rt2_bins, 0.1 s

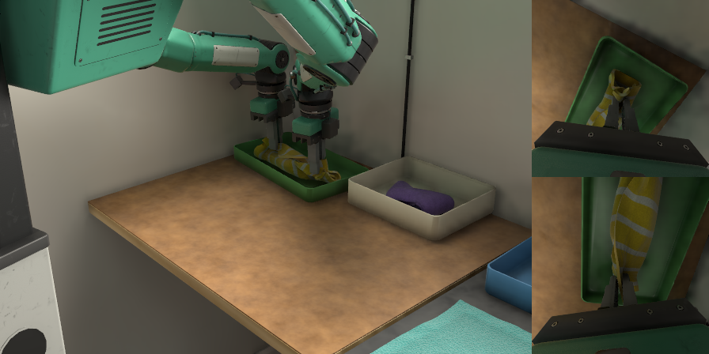R 685 6 49, 4 -2 -100, 100 -2 4, 9. L 746 160 50, 5 -3 -100, 100 -2 6, 7. Base. Camera -484 -729 639, 73 55 -41, 59 -81 -2

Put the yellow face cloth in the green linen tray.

0 128 128 122 128 128 128 244 128 128 122 128 128 128 243 128 128 128
